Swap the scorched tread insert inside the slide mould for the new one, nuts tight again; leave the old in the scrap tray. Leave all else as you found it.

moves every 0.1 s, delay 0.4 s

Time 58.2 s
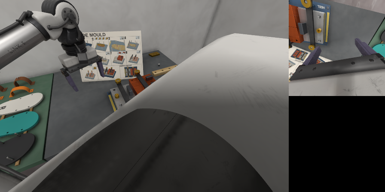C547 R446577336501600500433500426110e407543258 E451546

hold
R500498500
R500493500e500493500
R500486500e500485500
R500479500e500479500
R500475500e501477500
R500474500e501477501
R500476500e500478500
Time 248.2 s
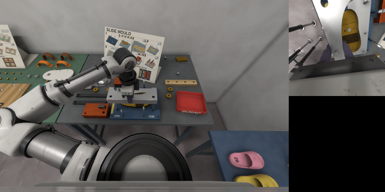C555 R482619326500600499505501600037e413571266 E500554

R442503514e498505484
R442503515e498503488
R441503515e499501492
R442504515e499500496
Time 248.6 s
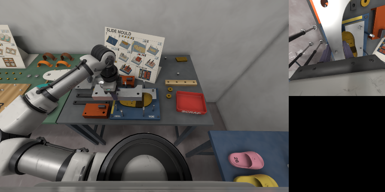C555 R459622332500600499505501600037e410574255 E500554

R444508514
R452520512
R462532509e501516504
R478538505e501516501
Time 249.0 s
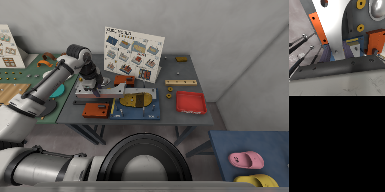C555 R436624338501600499505501600037e410575252 E500554

R491536503e501515500
R499528501
R501518501
R501511500
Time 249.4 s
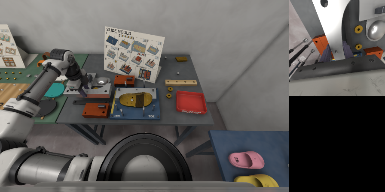C555 R417635343501600499504501600037e410581252 E500554

R501510500500500500512
R501505500
R501502500
R501502500500500500500
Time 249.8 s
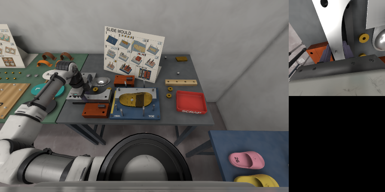C555 R416647343500600500504500600037e411585253 E500554

hold
R501501499
hold
hold
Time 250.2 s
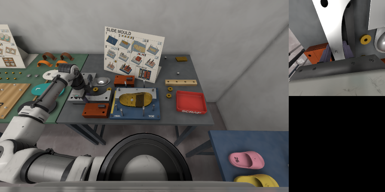C555 R416648344500600500504500600042e411586253 E500554

R501489499
R503477500500500500505
R513467502e499483504
R527467505500499500500e500483509
R544474508500498500500e501488514
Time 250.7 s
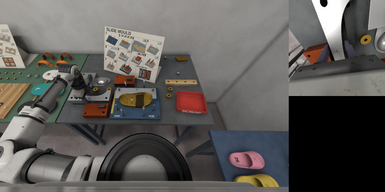C555 R416647344500600500504500600049e411586253 E500554

R558485510500498500500e503494522
R564489512500498500500e505496528
R566489512500498499500e507496532
R566490512500497499500e509496535
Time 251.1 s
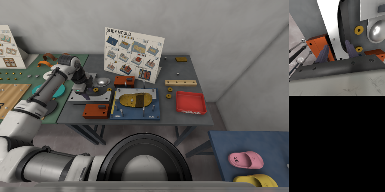C555 R427636345500600500503500600053e411581256 E500554

R566490512e512496539
R565490512500498500500e515493542
R563491511500497500500e516494540
R555492509e517496536
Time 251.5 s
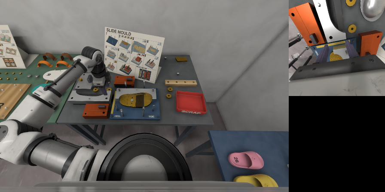C555 R454631350500600500499500600053e414579268 E500554

R544497508500498499500e516498530
R528510505
R515521503
R505520501
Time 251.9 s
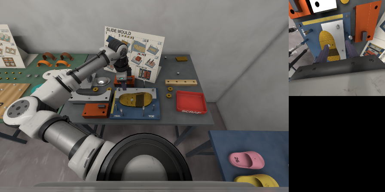C555 R479627354499600500496500600053e420576285 E500554

R501515500
R500509500
R500505500
hold
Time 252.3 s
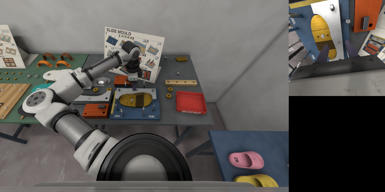C555 R487632355500600500495500600053e424578290 E500554

R500500500
hold
hold
R500508500
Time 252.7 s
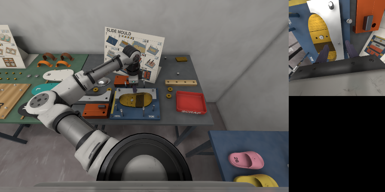C555 R487636355500600500495500600053e424581290 E500554

R500516500
R500522500
R500522501e501508500
R500518500
R500512500
R500506500
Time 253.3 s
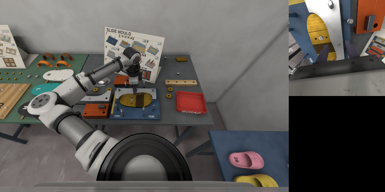C555 R487640355500600500495500600053e424584290 E500554

hold
hold
R500500500500500500460
R500500500500500500460
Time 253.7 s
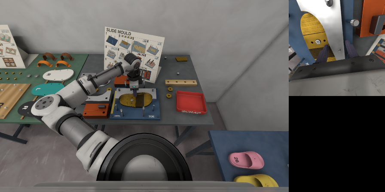C555 R487646355500600500495500600053e424586290 E500554

R500500500500500500460
hold
R500500500500500500460
R500500499500500500490
R500500500500500500490
R500500500500500500490
